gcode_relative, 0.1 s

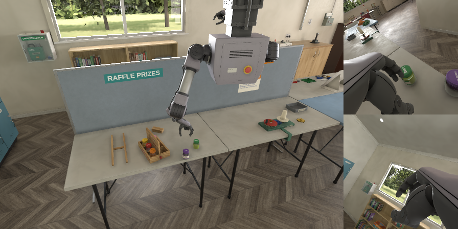R 644 -37 1632, 41 68 -61, 48 41 78, 15, tips 15 25 124, 22 68 126, 5 43 74, -11 40 66, -27 38 59. L 100 267 880, -21 1 -98, 0 100 1, 58, tips 15 -10 124, 24 -83 125, 5 -83 125, -11 -40 66, -27 -37 59. Base. Camera -1132 416 1789, 86 -3 -50, -5 -100 -2

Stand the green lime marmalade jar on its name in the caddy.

T1 G91 G1 X0.0 Y0.0 Z0.0 A0.0 B0.0 C0.0 S15.8
T2 G91 G1 X-5.1 Y-21.1 Z-1.5 A-0.1 B-0.1 C3.6 S58.7
